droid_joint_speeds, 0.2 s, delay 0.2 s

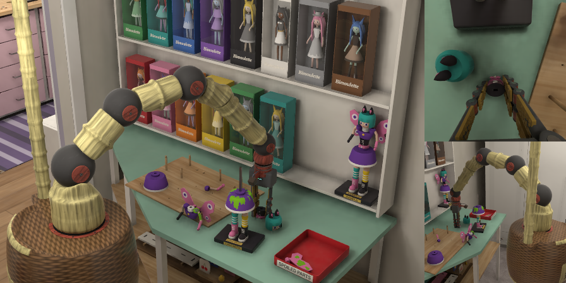R joints -6 48 23 68 0 41 -28, 724 68 803, -1 0 -100, -56 83 0, 36. Torso joints 254. Base. Camera -323 -1653 2064, 40 81 -44, 90 -44 -1

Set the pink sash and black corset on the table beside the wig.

[0.00, 0.00, 0.00, 0.00, 0.00, 0.00, 0.00, 0.60, 0.000, 0.000, 0.000, 0.00]
